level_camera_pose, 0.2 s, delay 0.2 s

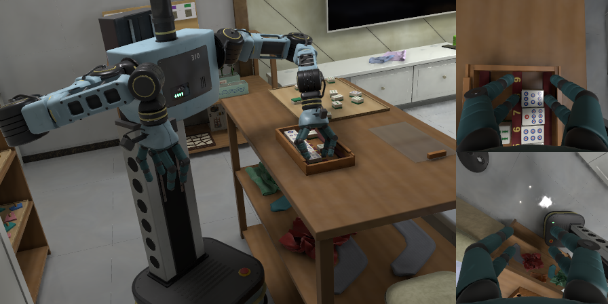R -192 460 891, 1 100 0, -75 0 66, 56, tips 19 -36 131, 19 36 131, -19 36 131, -19 -36 131. L 201 604 1223, 0 90 -43, -97 -10 -21, 54, tips 18 36 131, 19 -35 131, -19 -29 130, -19 29 130. Base. Camera 648, -5 42 91, 99 11 0
R452615473501600500425500566056t500500500i500500500m500500500r500500500 L550651556500590457403490479054t500500500i500500500m500500500r500500500 B500500500

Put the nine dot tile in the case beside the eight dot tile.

Ri500499500 L556638566502592460406489469056t500501500i500499500m500494501r500508501
